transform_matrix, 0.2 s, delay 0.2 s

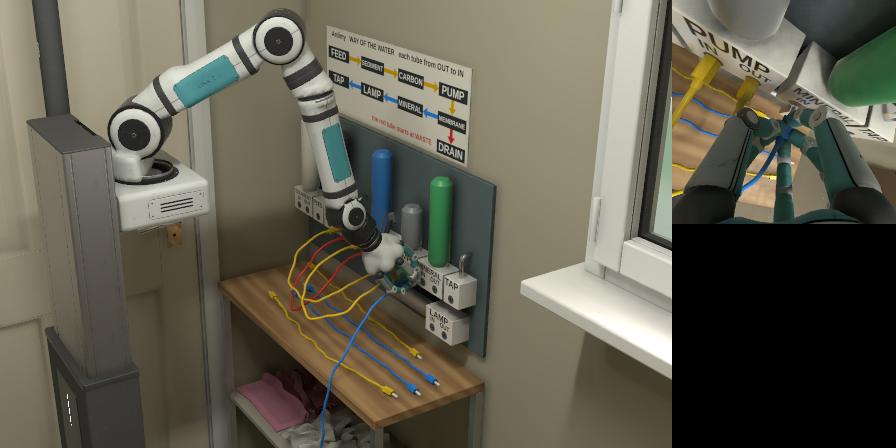R 579 -252 1010, 62 -7 -78, -34 -92 -19, 9, tips 0 -10 140, 17 -6 146, 6 10 142, -9 13 144, -13 -7 143. Base. Camera -578 -1834 1956, 48 79 -38, 85 -52 -1
matrix: 0.705 -0.345 0.619 0.579 -0.390 -0.918 -0.067 -0.252 0.592 -0.195 -0.782 1.010; gripper: 0.009; thumb: 0.000 -0.010 0.140; index: 0.017 -0.006 0.146; middle: 0.006 0.010 0.142; ring: -0.009 0.013 0.144; little: -0.013 -0.007 0.143
base: 0.000 0.000 0.000

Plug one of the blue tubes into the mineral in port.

matrix: 0.710 -0.345 0.613 0.587 -0.390 -0.918 -0.065 -0.255 0.586 -0.193 -0.787 1.004; gripper: 0.016; thumb: 0.000 0.009 0.126; index: -0.019 0.007 0.112; middle: -0.012 -0.016 0.114; ring: 0.011 -0.016 0.114; little: 0.019 0.007 0.114
